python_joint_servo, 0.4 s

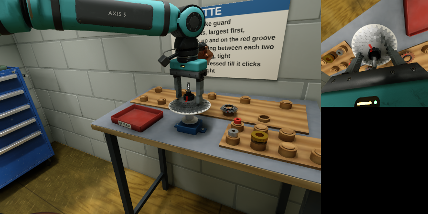R joints 0 9 91 0 80 -23, 750 0 123, 0 0 -100, -39 92 0, 73. Base. Camera 473 -503 351, 30 86 -41, 93 -37 -10
arm.servo_j([0.000, 0.157, 1.588, 0.002, 1.391, -0.404])
arm.gripper.move(0.073)
base.move(0.000, 0.000, 0.000)

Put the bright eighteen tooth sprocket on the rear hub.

arm.servo_j([-0.001, 0.157, 1.588, 0.000, 1.393, -0.403])
arm.gripper.move(0.084)
